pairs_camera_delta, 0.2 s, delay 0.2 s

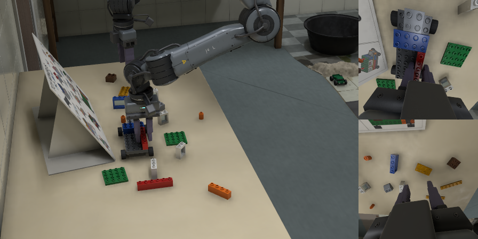R -179 -197 1953, 3 87 50, -46 -43 78, 45. L -104 48 1681, 2 87 50, 99 -10 13, 23. Base. Camera 925, -3 -87 -50

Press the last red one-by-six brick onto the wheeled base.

R: position x=+3 y=+1 z=+2 rotation rx=-0.1 ry=-1.7 rz=-1.0 grip=-15 | L: position x=-2 y=-10 z=-9 rotation rx=-0.1 ry=+0.0 rz=+0.1 | base forward=+0 left=+0 turn_left=+0.0
